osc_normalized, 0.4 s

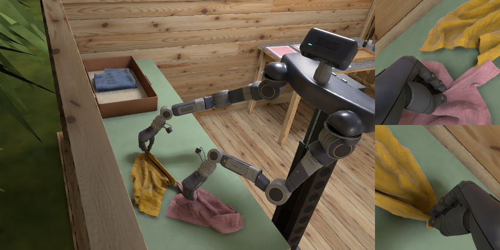R 609 -447 36, 0 1 -100, 100 10 0, 0, tips 15 37 125, 22 51 126, 4 51 127, -13 47 122, -27 49 109. L 511 -85 39, 0 -1 -100, -99 -16 0, 1, tips 15 -35 125, 22 -52 126, 3 -50 125, -13 -48 122, -28 -49 109. Base. Camera 991 843 1165, -35 -74 -58, -93 37 9

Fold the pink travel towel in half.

[0.000, 0.000, 0.000, 0.000, 0.000, 0.000, 1.00, 0.000, 0.000, 0.000, 0.000, 0.000, 0.000, 0.000, 0.000, 0.000, 0.000, 0.000, 0.000, 0.000, 0.000, 0.000, -0.011, 0.058, -0.003, 0.000, 0.000, 0.000, 1.00, 0.000, 0.000, 0.000, 0.000, 0.000, 0.000, 0.000, 0.000, 0.000, 0.000, 0.000, 0.000, 0.000, 0.000, 0.000, 0.000, 0.000, 0.000]
